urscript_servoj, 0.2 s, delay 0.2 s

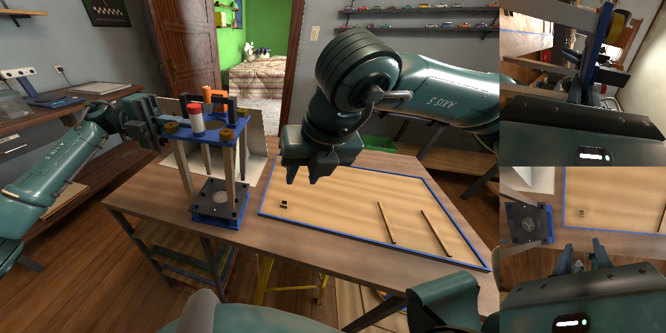R joints 106 51 -76 134 -81 104 -84, 344 -182 202, 29 -6 -95, -22 -98 0, 37. L joints 67 27 -47 75 -34 83 -156, 465 26 277, -44 -90 -1, -1 -1 100, 8. Torso joints 273. Base. Head -13 38. Camera 114 -20 434, 77 -18 -62, -23 -97 0
servoj([1.8576, 0.8986, -1.3238, 2.3431, -1.4166, 1.8092, -1.4709]) # right
rq_move(170) # right
servoj([1.1675, 0.4653, -0.8142, 1.3166, -0.6021, 1.4494, -2.7303]) # left
rq_move(237) # left
set_torso([0.273])
set_base([0.000, 0.000, 0.0000])
set_head([-0.2323, 0.6620])

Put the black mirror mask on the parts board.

servoj([1.8271, 0.7903, -1.3629, 2.2669, -1.4659, 1.7949, -1.4183]) # right
servoj([1.1612, 0.6055, -0.7280, 1.3365, -0.5884, 1.4088, -2.6890]) # left
rq_move(254) # left
set_base([0.000, 0.000, -0.0003])
